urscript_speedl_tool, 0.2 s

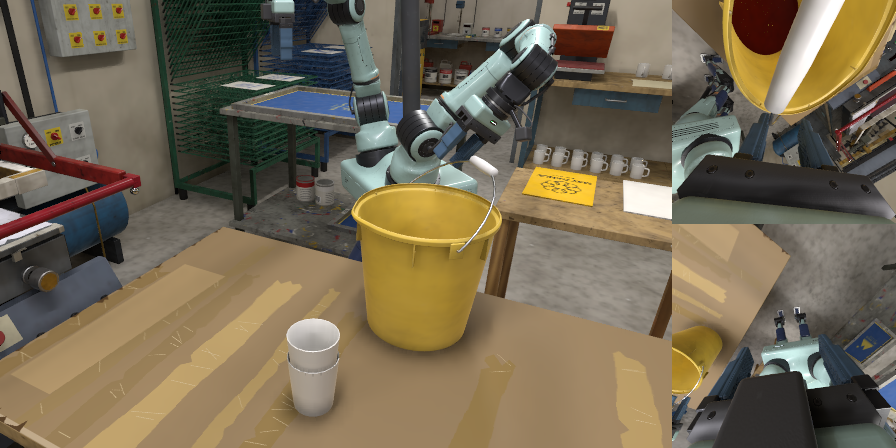R -137 141 1326, 0 100 0, -32 0 95, 94. L 237 299 976, -58 81 13, -77 -49 -40, 42. Camera 639, 1 42 91, 100 -2 0

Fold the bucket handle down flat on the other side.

speedl(in_tool([0.000, 0.000, 0.000, 0.00, 0.00, 0.00]), a=5) # right
rq_move(0) # right
speedl(in_tool([0.027, -0.089, 0.016, -0.67, -0.12, 0.06]), a=5) # left
rq_move(124) # left
